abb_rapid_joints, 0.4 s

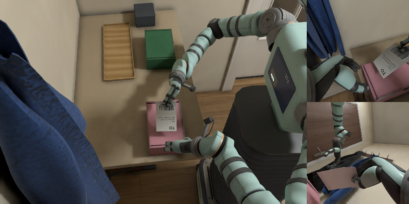R joints 36 48 -51 108 16 21 14, 457 -14 1037, 50 78 -38, -2 45 89, 0, tips 14 35 103, 19 42 104, 3 43 104. L joints 81 77 -92 135 47 -52 141, 427 134 1010, 4 -57 -82, -98 -18 8, 46, tips 13 -10 105, 18 -69 105, 4 -68 105. Torso joints 298. Base. Camera 514 599 1881, -1 -59 -80, -100 2 -1
T_ROB_R: MoveAbsJ [36.1,47.6,-51.4,108.0,16.2,20.6,13.9], vmax, fine, tool0;
T_ROB_R: g_MoveTo 0.0;
T_ROB_R: Set_thumb [13.5,34.7,102.7];
T_ROB_R: Set_index [19.4,42.1,104.2];
T_ROB_R: Set_middle [3.3,43.3,104.1];
T_ROB_L: MoveAbsJ [81.5,76.8,-92.0,135.0,46.9,-52.5,141.2], vmax, fine, tool0;
T_ROB_L: g_MoveTo 45.6;
T_ROB_L: Set_thumb [12.5,-10.3,104.8];
T_ROB_L: Set_index [17.5,-68.6,105.4];
T_ROB_L: Set_middle [3.5,-68.5,105.4];
Set_torso [297.9];
Set_base [0.0,0.0,0.0];

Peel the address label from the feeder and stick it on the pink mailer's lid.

T_ROB_R: MoveAbsJ [36.7,47.5,-52.6,106.4,15.9,22.7,13.4], vmax, fine, tool0;
T_ROB_R: Set_thumb [16.6,48.7,96.7];
T_ROB_R: Set_index [16.4,30.1,98.2];
T_ROB_R: Set_middle [3.9,36.8,100.4];
T_ROB_L: MoveAbsJ [81.0,74.9,-91.8,134.6,46.4,-53.9,142.6], vmax, fine, tool0;
T_ROB_L: g_MoveTo 46.0;
T_ROB_L: Set_thumb [12.4,-10.3,104.7];
T_ROB_L: Set_index [17.6,-68.4,105.4];
T_ROB_L: Set_middle [3.5,-68.6,105.4];
Set_base [0.0,0.1,0.0];
